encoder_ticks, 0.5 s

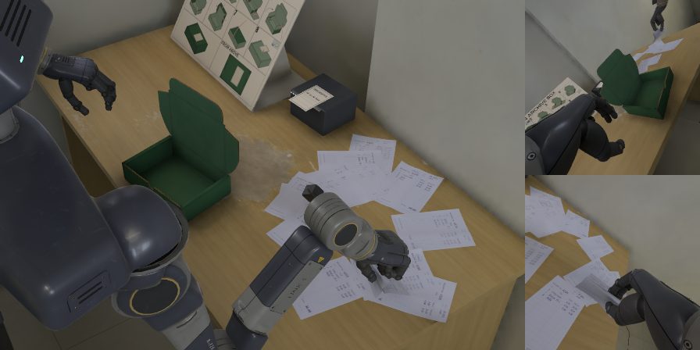R joints 23 22 -6 111 1 -96 3, 479 -324 91, 0 0 -100, 95 -33 0, 0, tips 16 43 122, 23 57 125, 6 55 124, -10 43 56, -22 42 51. L joints 55 34 -2 92 65 -115 -62, 420 387 136, 22 -22 -95, -67 67 -31, 40, tips 15 -19 124, 24 -74 126, 6 -74 125, -10 -40 66, -21 -39 60. Torso joints 494. Base. Camera -251 -726 1060, 55 50 -67, 68 -73 0
2306,2298,1981,3314,2055,956,2079,0,16,43,122,23,57,125,6,55,124,-10,43,56,-22,42,51,2675,2439,2025,3093,2792,737,1343,40,15,-19,124,24,-74,126,6,-74,125,-10,-40,66,-21,-39,60,494,0,0,2048

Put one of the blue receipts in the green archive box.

2302,2363,1985,3326,2060,877,2082,0,16,49,120,23,52,123,6,52,122,-10,43,56,-21,42,51,2675,2439,2026,3093,2792,737,1343,41,15,-19,124,24,-75,126,6,-74,126,-10,-41,65,-21,-39,60,494,0,0,2048
